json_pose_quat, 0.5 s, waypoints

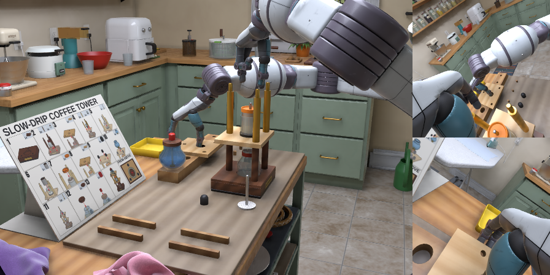R 944 29 63, -7 -1 -100, 99 10 -7, 62, tips 20 16 153, 34 99 155, 9 99 155. L 654 163 335, 1 0 -100, -86 51 -1, 43, tips 22 -15 153, 22 -101 154, 8 -54 93. Base. Camera 158 1355 559, 45 -84 -30, -88 -47 0
{"right": {"position": [0.944, 0.029, 0.063], "rotation": [0.024, -0.669, -0.742, 0.028], "gripper": 0.062, "thumb": [0.020, 0.016, 0.153], "index": [0.034, 0.099, 0.155], "middle": [0.009, 0.099, 0.155]}, "left": {"position": [0.654, 0.163, 0.335], "rotation": [0.004, -0.493, 0.870, -0.004], "gripper": 0.043, "thumb": [0.022, -0.015, 0.153], "index": [0.022, -0.101, 0.154], "middle": [0.008, -0.054, 0.093]}, "base": [0.000, 0.000, 0.000]}

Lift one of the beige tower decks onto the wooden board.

{"right": {"position": [0.944, 0.030, 0.089], "rotation": [0.022, -0.669, -0.742, 0.027], "gripper": 0.071, "thumb": [0.020, 0.010, 0.153], "index": [0.033, 0.105, 0.155], "middle": [0.009, 0.105, 0.155]}, "left": {"position": [0.654, 0.164, 0.275], "rotation": [0.003, -0.492, 0.870, -0.005], "gripper": 0.042}}
